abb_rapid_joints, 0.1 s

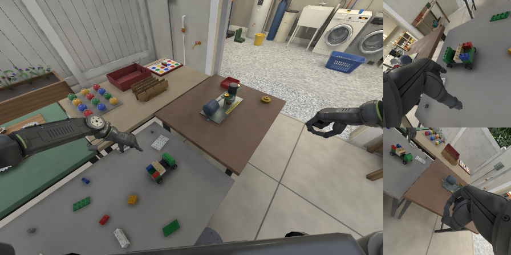R joints 78 108 -72 118 112 -60 -28, 372 -418 1091, 0 0 -100, 82 57 0, 0, tips 14 33 90, 17 42 91, 6 37 57, -8 35 50, -18 34 46. L joints 82 54 -111 82 132 -51 -86, 494 252 870, -1 0 -100, 0 100 0, 54, tips 12 6 104, 13 -84 106, 5 -37 63, -9 -34 55, -18 -33 50. Torso joints 766. Base. Head -4 49. Camera 130 -6 1433, 66 -5 -75, -7 -100 0
T_ROB_R: MoveAbsJ [77.7,107.7,-72.4,117.9,112.5,-59.8,-27.8], vmax, fine, tool0;
T_ROB_R: g_MoveTo 0.0;
T_ROB_R: Set_thumb [13.9,33.3,89.7];
T_ROB_R: Set_index [17.1,42.2,91.2];
T_ROB_R: Set_middle [5.6,36.9,57.2];
T_ROB_R: Set_ring [-8.4,34.7,50.3];
T_ROB_R: Set_little [-18.3,34.0,45.9];
T_ROB_L: MoveAbsJ [81.8,54.5,-111.4,81.6,132.2,-51.3,-86.2], vmax, fine, tool0;
T_ROB_L: g_MoveTo 53.5;
T_ROB_L: Set_thumb [12.4,5.9,104.4];
T_ROB_L: Set_index [12.6,-83.6,105.6];
T_ROB_L: Set_middle [4.7,-36.9,62.8];
T_ROB_L: Set_ring [-8.6,-33.6,55.4];
T_ROB_L: Set_little [-18.2,-32.8,49.6];
Set_torso [765.6];
Set_base [0.0,0.0,0.0];
Set_head [-4.3,48.8];

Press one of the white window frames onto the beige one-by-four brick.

T_ROB_R: g_MoveTo 0.3;
T_ROB_R: Set_thumb [14.4,34.7,89.6];
T_ROB_R: Set_index [17.2,40.9,90.5];
T_ROB_R: Set_middle [5.6,36.9,57.3];
T_ROB_R: Set_ring [-8.5,34.8,49.4];
T_ROB_R: Set_little [-17.6,34.1,45.4];
T_ROB_L: MoveAbsJ [80.6,55.1,-110.3,76.3,133.7,-47.8,-82.0], vmax, fine, tool0;
T_ROB_L: g_MoveTo 53.8;
T_ROB_L: Set_thumb [12.4,5.2,104.7];
T_ROB_L: Set_index [12.3,-85.1,105.0];
T_ROB_L: Set_middle [4.7,-37.0,62.8];
T_ROB_L: Set_ring [-8.6,-34.2,56.0];
T_ROB_L: Set_little [-18.0,-32.8,49.7];
Set_base [-0.1,0.2,0.0];
